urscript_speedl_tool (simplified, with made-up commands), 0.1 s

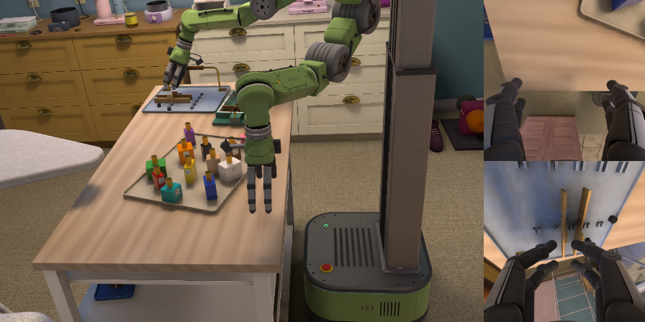R -344 699 1890, -43 89 -14, -14 -22 -96, 21, tips 19 -19 147, 18 18 147, -18 18 147, -18 -18 146. L -11 673 1034, 0 100 0, 14 0 99, 126, tips 18 74 147, 18 -74 147, -18 -74 147, -18 74 147. Base. Camera 768, -5 49 87, 100 9 0

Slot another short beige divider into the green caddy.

right: speedl(in_tool([0.000, 0.000, 0.000, 0.00, 0.00, 0.00]), a=5)
right: rq_move(212)
right: set_thumb([0.000, 0.000, 0.000])
right: set_index([0.000, 0.000, 0.000])
right: set_middle([0.000, 0.000, 0.000])
right: set_ring([0.000, 0.000, 0.000])
left: speedl(in_tool([0.000, 0.000, 0.000, 0.00, 0.00, 0.00]), a=5)
left: rq_move(0)
left: set_thumb([0.000, 0.000, 0.000])
left: set_index([0.000, 0.000, 0.000])
left: set_middle([0.000, 0.000, 0.000])
left: set_ring([0.000, 0.000, 0.000])
set_base([0.000, 0.000, 0.00])
